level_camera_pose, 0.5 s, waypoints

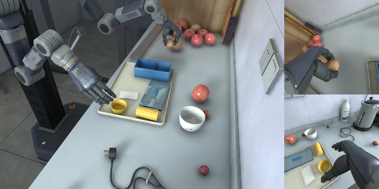R -121 475 578, 50 79 35, 50 7 -86, 96, tips 15 -12 123, 21 106 124, 4 106 125, -13 107 122, -28 104 102. L 167 510 1008, 0 100 0, -94 0 -34, 37, tips 15 -20 124, 24 -70 125, 7 -73 125, -10 -43 56, -22 -42 51. Base. Camera 624, 2 66 75, 100 -3 0
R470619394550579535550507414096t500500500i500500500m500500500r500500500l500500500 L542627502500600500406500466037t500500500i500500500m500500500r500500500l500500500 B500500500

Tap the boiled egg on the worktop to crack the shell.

L542649502500600500406500466022t500488498i499504499m500506498l501502501 B501500500
